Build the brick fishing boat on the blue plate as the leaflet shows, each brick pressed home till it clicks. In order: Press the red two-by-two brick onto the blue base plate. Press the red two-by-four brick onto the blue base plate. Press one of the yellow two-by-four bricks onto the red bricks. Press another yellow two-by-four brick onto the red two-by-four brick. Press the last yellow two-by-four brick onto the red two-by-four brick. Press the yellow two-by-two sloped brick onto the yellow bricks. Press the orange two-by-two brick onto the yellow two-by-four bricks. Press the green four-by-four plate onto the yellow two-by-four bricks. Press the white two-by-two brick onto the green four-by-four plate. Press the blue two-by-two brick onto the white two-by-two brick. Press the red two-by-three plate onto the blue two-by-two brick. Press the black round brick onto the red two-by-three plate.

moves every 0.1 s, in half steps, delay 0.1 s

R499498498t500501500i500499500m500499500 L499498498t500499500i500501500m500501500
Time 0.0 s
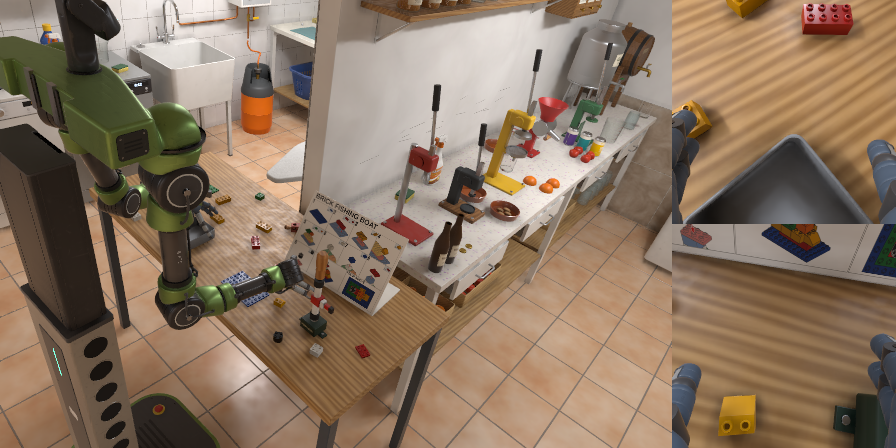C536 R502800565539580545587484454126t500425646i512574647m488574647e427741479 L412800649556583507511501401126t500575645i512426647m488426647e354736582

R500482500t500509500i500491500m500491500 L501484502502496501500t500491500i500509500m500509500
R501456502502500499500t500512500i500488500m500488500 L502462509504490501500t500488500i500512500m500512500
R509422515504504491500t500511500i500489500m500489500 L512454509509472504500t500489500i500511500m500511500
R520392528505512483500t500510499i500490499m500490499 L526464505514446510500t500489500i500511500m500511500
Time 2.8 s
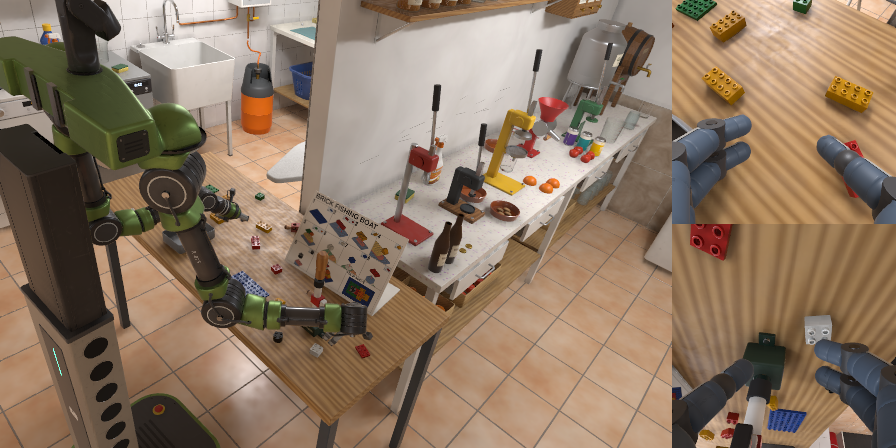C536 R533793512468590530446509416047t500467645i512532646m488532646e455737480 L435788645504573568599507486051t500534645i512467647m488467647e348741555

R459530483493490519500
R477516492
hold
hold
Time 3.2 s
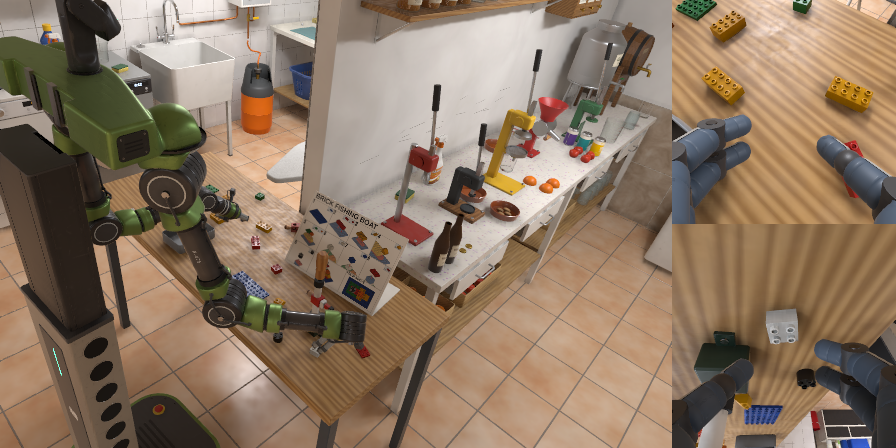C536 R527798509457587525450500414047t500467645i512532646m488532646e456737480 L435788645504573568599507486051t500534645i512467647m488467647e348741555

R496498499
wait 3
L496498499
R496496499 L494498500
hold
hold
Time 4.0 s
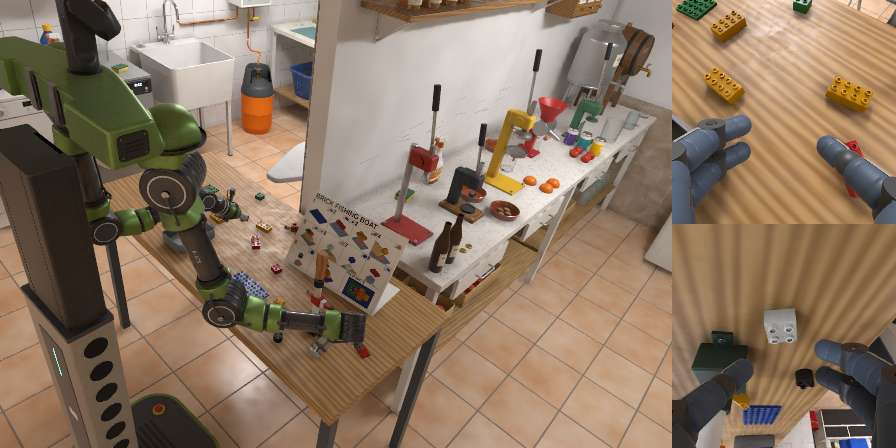C536 R526798509457587525450500413047t500467645i512532646m488532646e456737480 L435787645504573568599507486051t500534645i512467647m488467647e348741554

hold
R496500501t500501500i500499500m500499500
R490514508t500503500i500498500m500498500
R482528514t500512497i500491498m500491498
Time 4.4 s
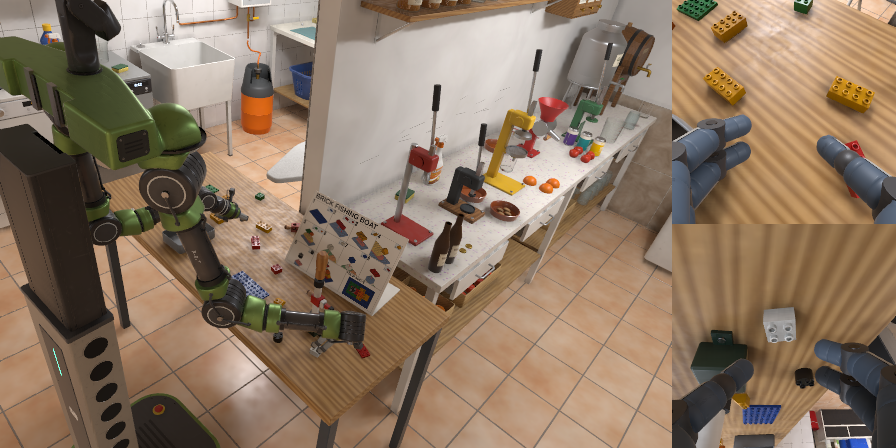C536 R526798509457587525450500413047t500468645i512531646m488531646e456737480 L434787645504573568599507486051t500534645i512467647m488467647e348741554

R480544513t500505499i500497500m500497500
R485552511t500498500i500500501m500500501
R490550506i500503501m500503501
R495542503t500496501
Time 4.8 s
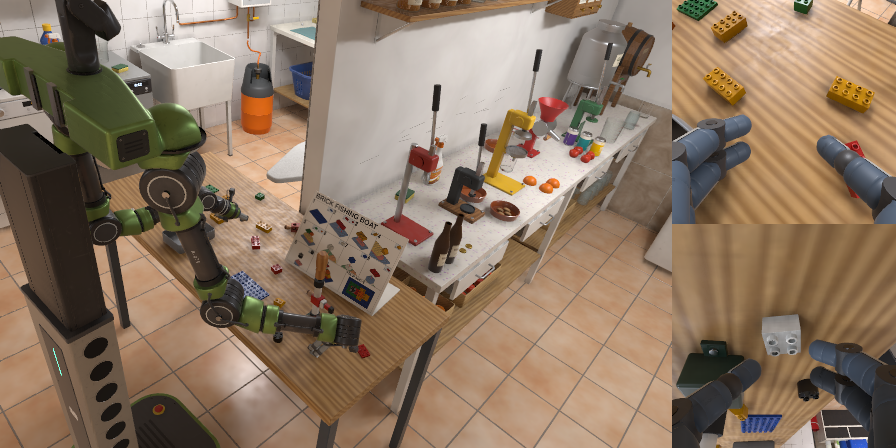C536 R524805511457587525450500413039t500472645i512528647m488528647e454738481 L434787645504573568599507486051t500534645i512467647m488467647e348741554

R498526501
R498512499500500500500
hold
hold
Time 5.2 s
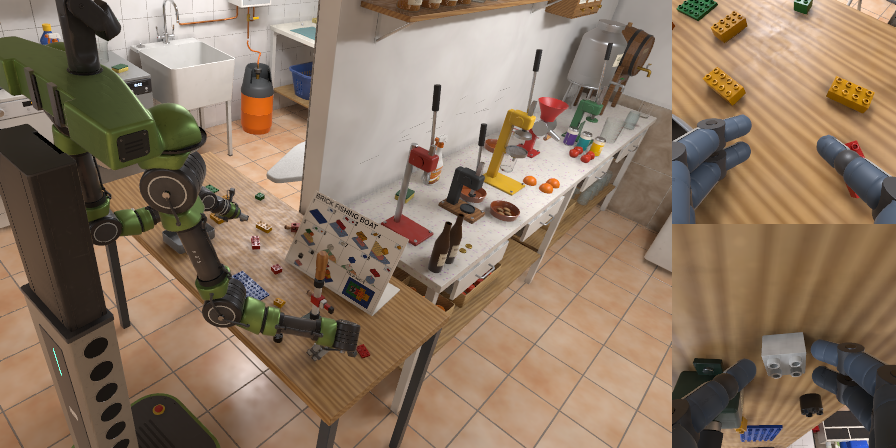C536 R523810511457587525450500413043t500470645i512529647m488529647e456737481 L434787645504573568599507486051t500534645i512467647m488467647e348741554

hold
Rt500505500i500495500m500495500
hold
Ri500495500m500495500
Rt500504500i500495500m500495500
Rt500504500i500495500m500495500
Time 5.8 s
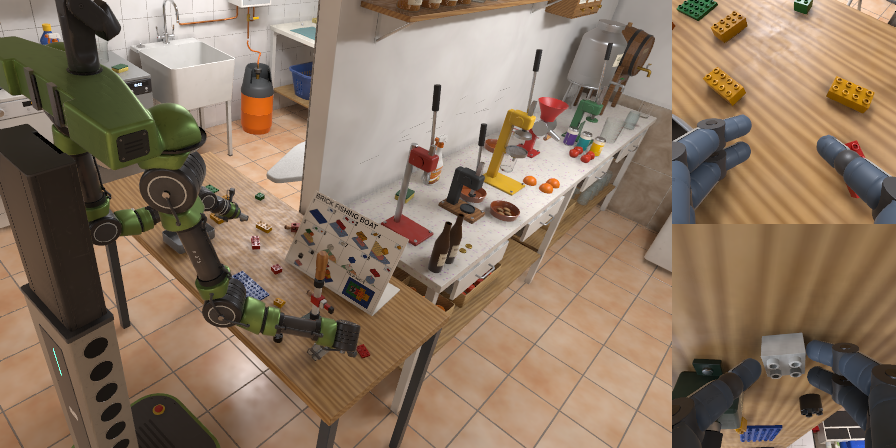C536 R523810511457587525450500413034t500474645i512525647m488525647e456737481 L434787645504573568599507486051t500534645i512467647m488467647e348741554

R495498497t500504500i500495500m500495500
R490498483t500499500i500499500m500495500
R484498467t500499500m500495500
R481498454i500501500m500495500
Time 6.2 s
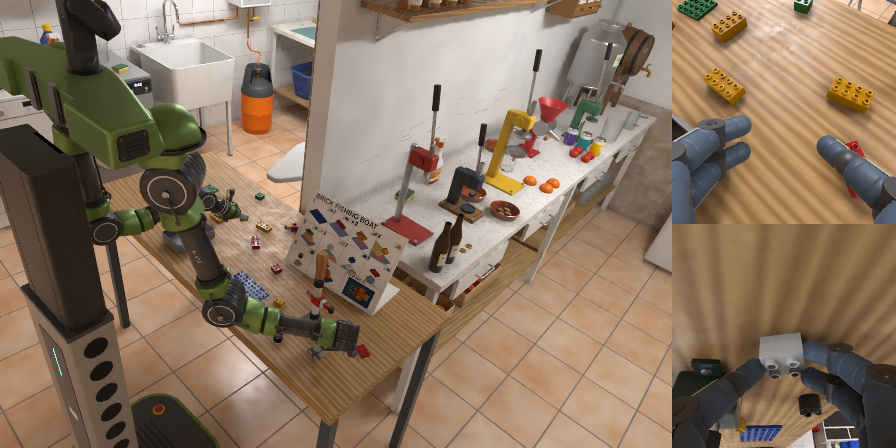C536 R523810511457587525450500413028t500476646i512522647m488520647e455737481 L434787645504573568599507486051t500534645i512467647m488467647e348741554

R480498449t500505499i500497499m500499499
R479500447t500509498i500494499m500498499
R479500447t500511497i500492498m500496498
R479498447t500509497m500494498
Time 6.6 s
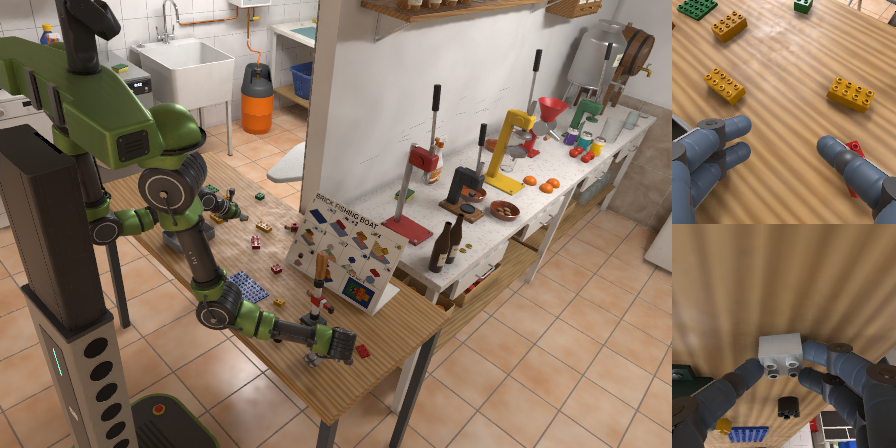C536 R520810503457587525450500413026t500476645i512521647m488518647e452738479 L434787645504573568599507486051t500534645i512467647m488467647e348741554

R480500451i500492498
R484500465
Rm500494498
hold
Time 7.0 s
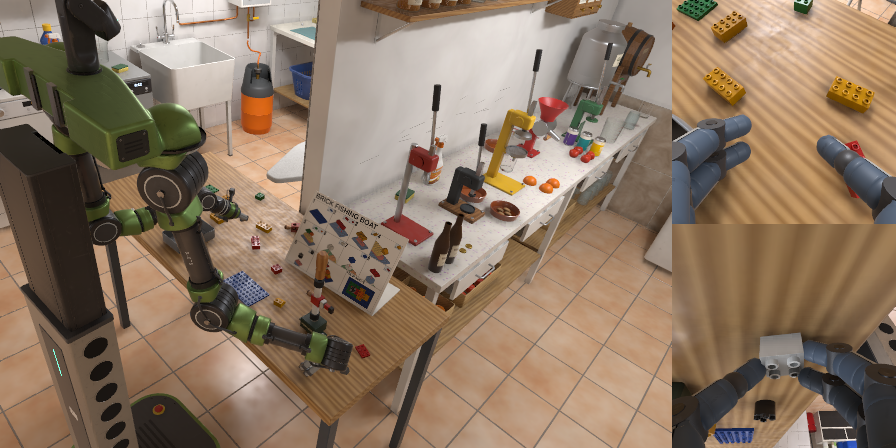C536 R517810495457587525450500414025t500477645i512521647m488518646e450739477 L434787645504573568599507486051t500534645i512467647m488467647e348741554

hold
hold
Rt500504499i500496499m500497499
Rt500501500i500500501m500500501
R498498499t500499500i500502500m500502500
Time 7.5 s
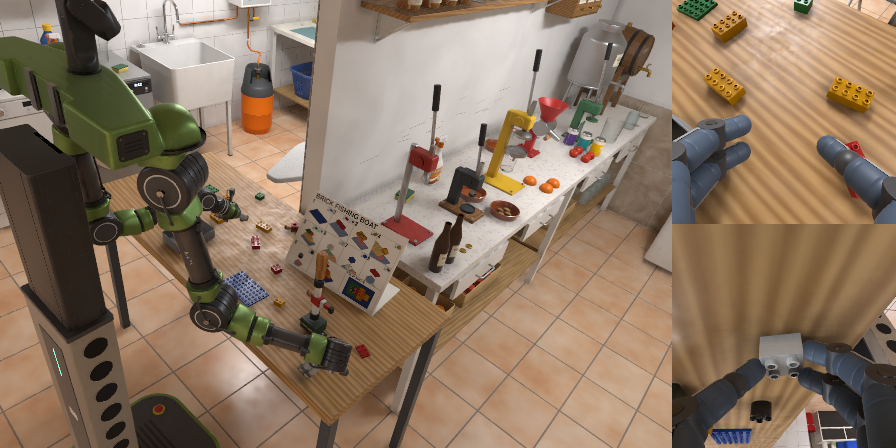C536 R517810494457587525450500413025t500477645i512521647m488518646e450739477 L434787645504573568599507486051t500534645i512467647m488467647e348741554

R498492499t500497500i500503500m500503500
R500470500501500498500t500496500i500504500m500504500
R506444502503502495500t500492500i500508500m500511500
R532418512512508476500t500491500i500510499m500513500
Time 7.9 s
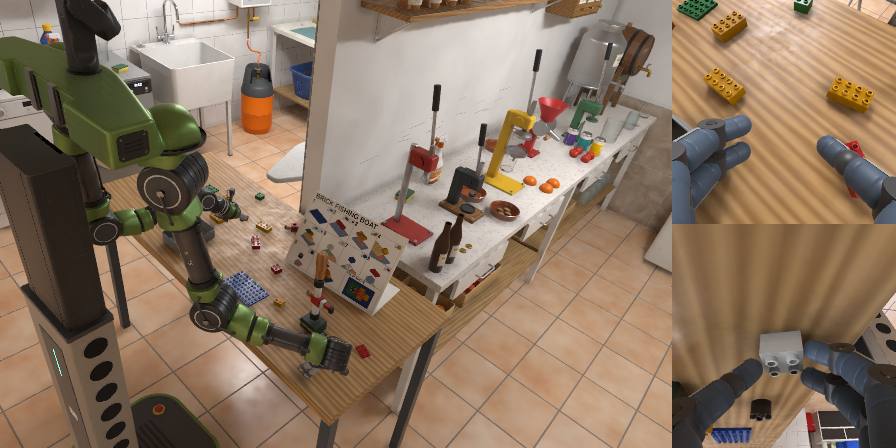C536 R517809494457587525450500413031t500474645i512524647m488521647e449739477 L434787645504573568599507486051t500534645i512467647m488467647e348741554

R557402525523512459500
R575392538533514446500
R581386546535512443500i500502500
R580382552534506443500
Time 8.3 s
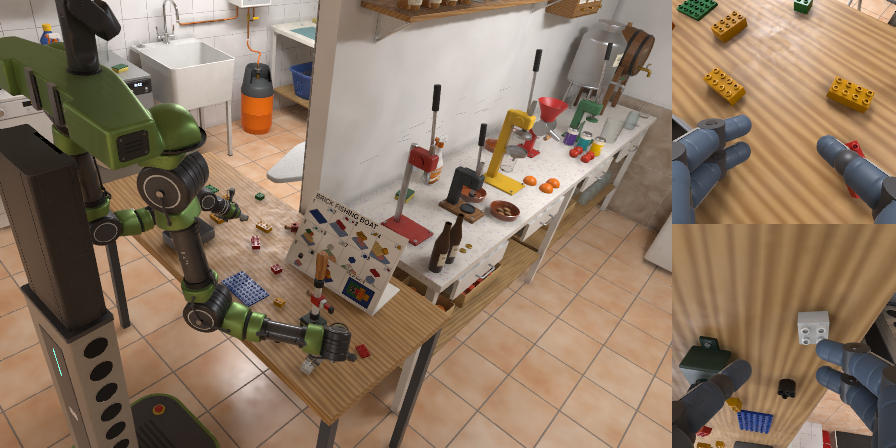C536 R525794497475590536447519417050t500466645i512533646m488533647e445740478 L434787645504573568599507486051t500534645i512467647m488467647e348741554

R576380557529500444500
R570378564522492446500
R564378570516486448500
R555382581509480451500
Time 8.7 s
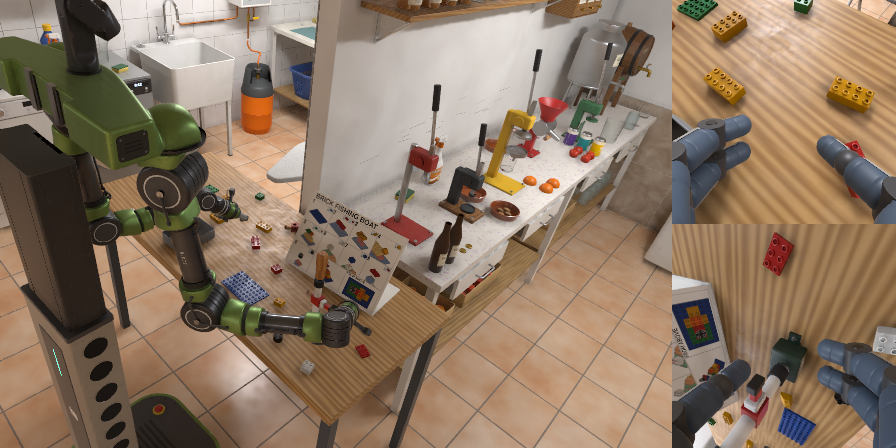C536 R540774507505586551458548423051t500465645i512534646m488533647e444740478 L434787645504573568599507486051t500534645i512467647m488467647e348741554

R547386591502476451500
R535390604498472452500
R522398613496470453500
R509408624493468457500
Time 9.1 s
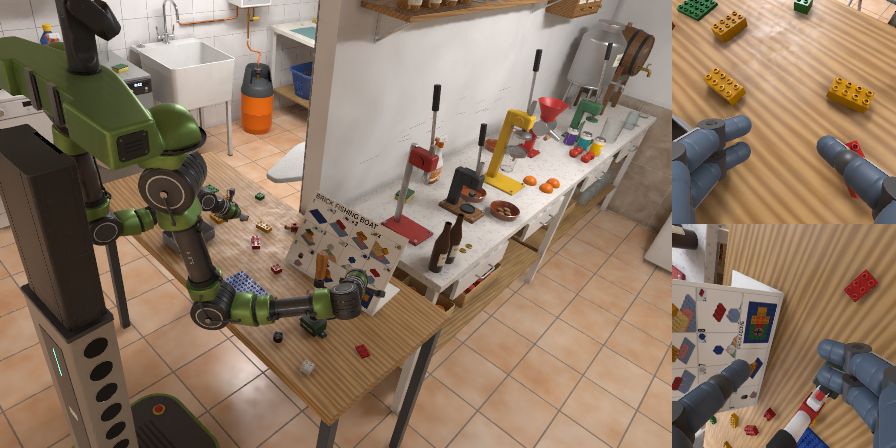C536 R548757520520581555480558421051t500465645i512534646m488533647e450739480 L434787645504573568599507486051t500534645i512467647m488467647e348741554

R495420631488466458500
R476436639485466461500
R461452641485466463500
R443474640484468467500
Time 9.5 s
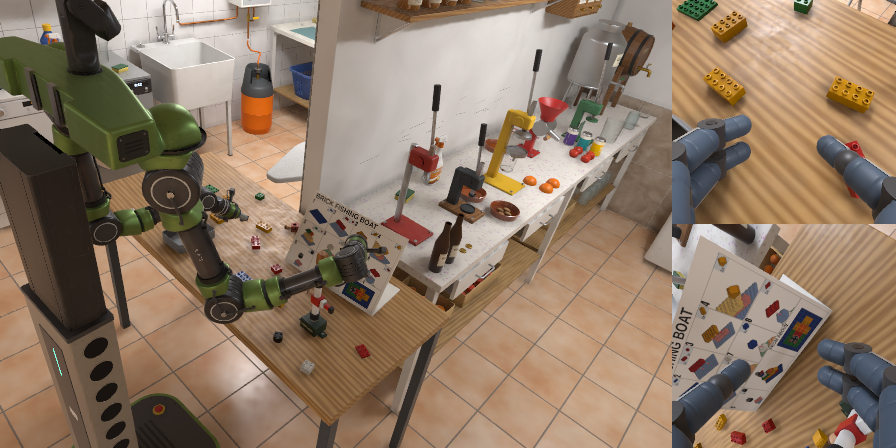C536 R550741544531578555514553416051t500465645i512534646m488533647e456737485 L434787645504573568599507486051t500534645i512467647m488467647e348741554

R427496636480468472500
R413518628481470477500
R405534618480472482500
R398550606483474487500
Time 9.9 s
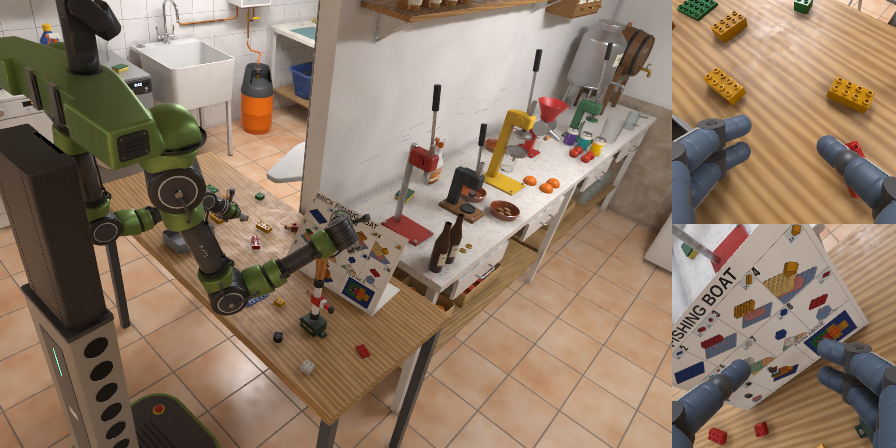C536 R540739567535578552537539416051t500465645i512534646m488533647e455737491 L434787645504573568599507486051t500534645i512467647m488467647e348741554

R394560596484476492500
R391572585485480496500
R391576579486482498500
R389582570485482500500
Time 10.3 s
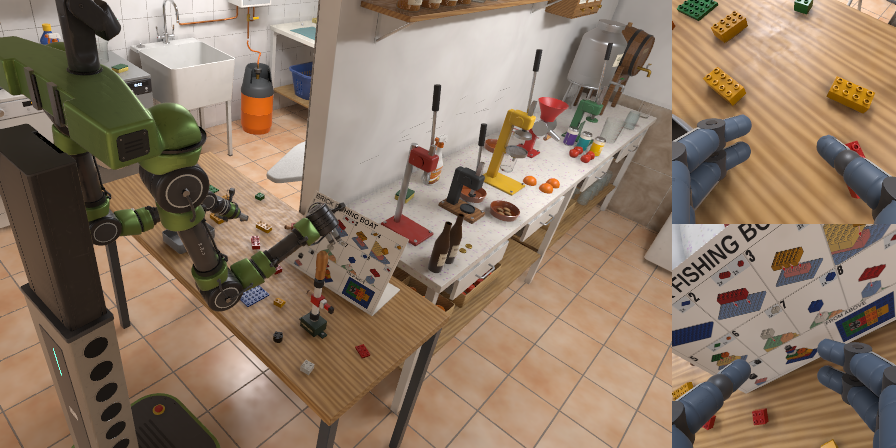C536 R523749585532582548551528419051t500465645i512534646m488533647e449738495 L434787645504573568599507486051t500534645i512467647m488467647e348741554

R389588562487484503500
R387592553488484505500
R389598545490486508500
R391602536490486508500
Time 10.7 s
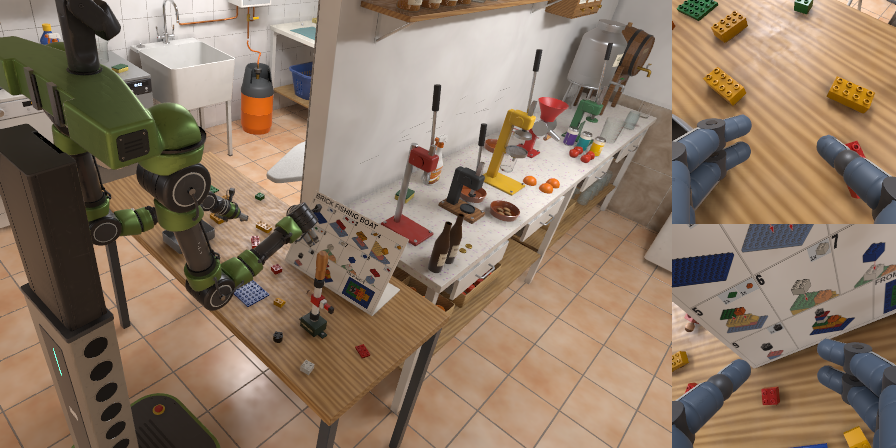C536 R504764596527586544558522422051t500465645i512534646m488533647e443739495 L434787645504573568599507486051t500534645i512467647m488467647e348741554

R397606529489488510500
R413606519491490510500
R429600510492494508500
R451586504494496507500
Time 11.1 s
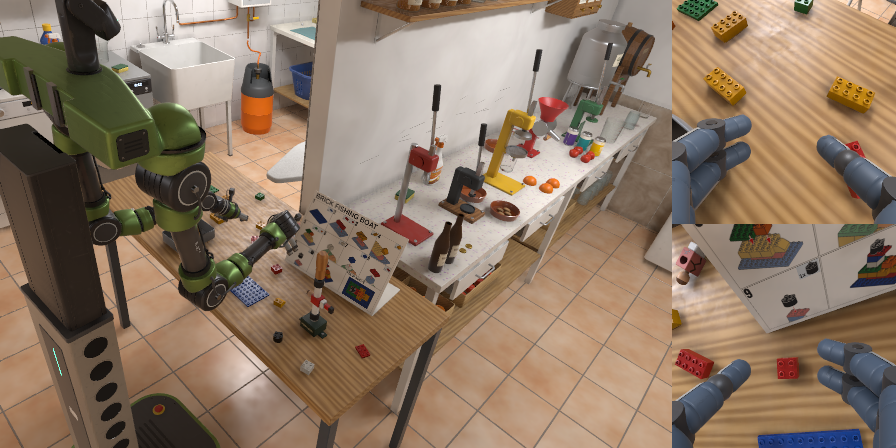C536 R487782602520590540563520425051t500465645i512534646m488533647e439739495 L434787645504573568599507486051t500534645i512467647m488467647e348741554

R471568501497498505500
R486542498
R494520498
hold
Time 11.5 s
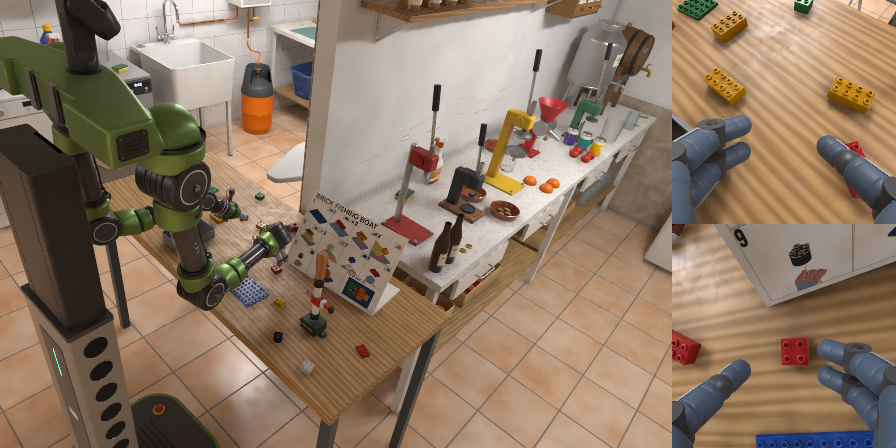C536 R480795603516591538563520425051t500465645i512534646m488533647e438740495 L434787646504573568599507486051t500534645i512467647m488467647e348741554

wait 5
R501498498
hold
hold
hold
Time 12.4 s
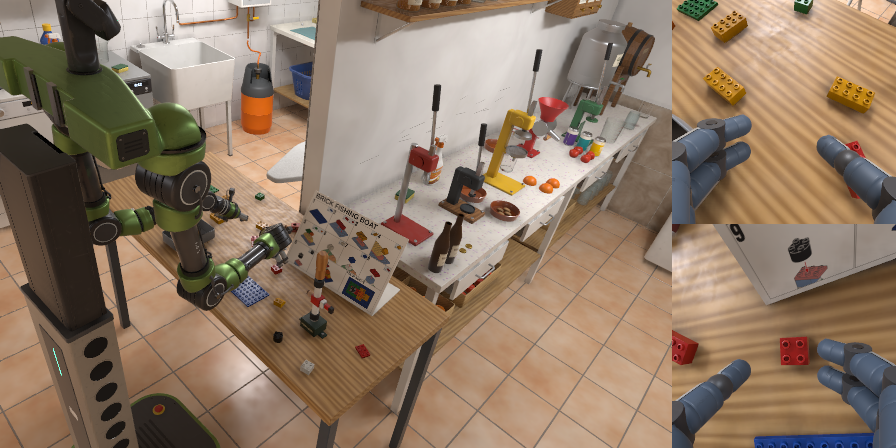C536 R480795603516591538563520425051t500465645i512534646m488533647e438740495 L434787646504573568599507486051t500534645i512467647m488467647e348741554

R501504502488500505500t500503500i500498500m500498500
R504510507474500512500t500514497i500489498m500489498
R507518512458500518500t500504500i500497500m500497500
R509528515449500522500t500515497i500487498m500487498
R507540514449500520500t500495502i500503501m500503501
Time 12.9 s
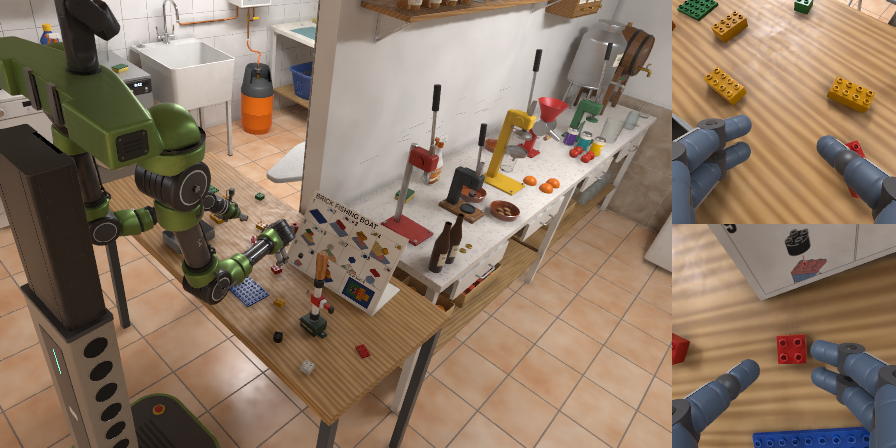C536 R481797604511596527563514423037t500474644i512528646m488527646e442738501 L434787645504573568599507486051t500534645i512467647m488467647e348741554

R505550512459500516500i500503501
R501552504475500510500
R500548500
R499532496
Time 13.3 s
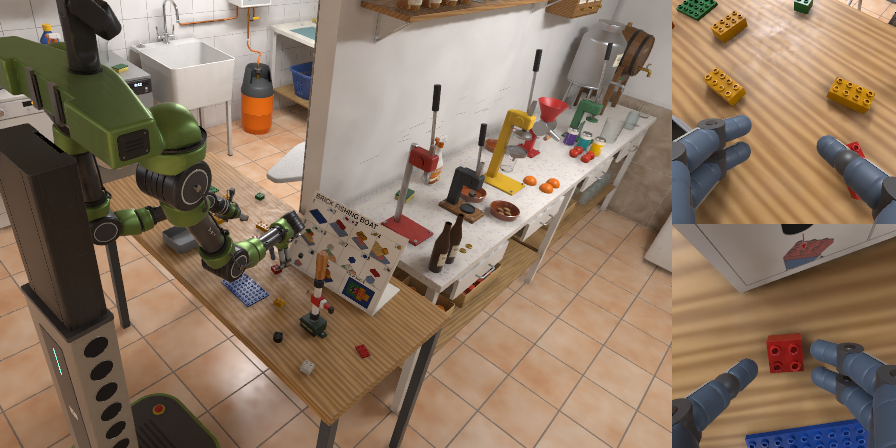C536 R482806606500600502562501421042t500470646i512529647m488529647e450731517 L434788646504573568599507486051t500534645i512467647m488467647e348741554

hold
R499504498
hold
hold
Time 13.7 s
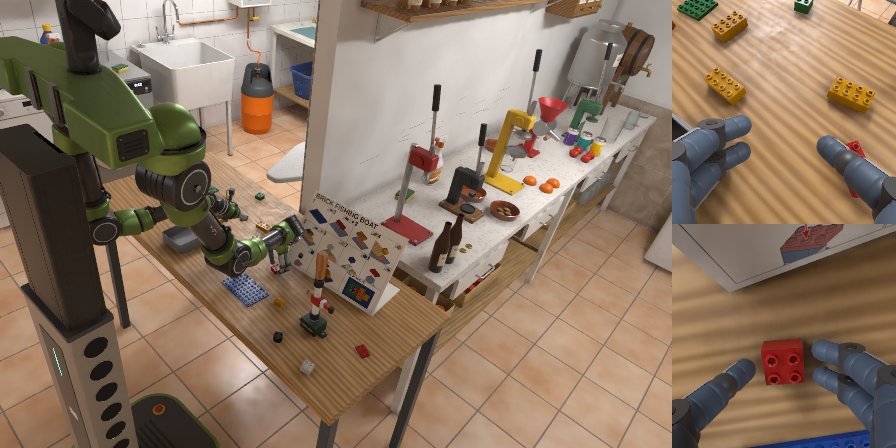C536 R482810605500600500562500421044t500469646i512530647m488530647e451730519 L434787645504573568599507486051t500534645i512467647m488467647e348741554

hold
R498498499500498500500t500506500i500495500m500495500 L522506493487494486500
R498500501 L544514489472490472500
Rt500506500i500495500m500495500 L569520487455482457500
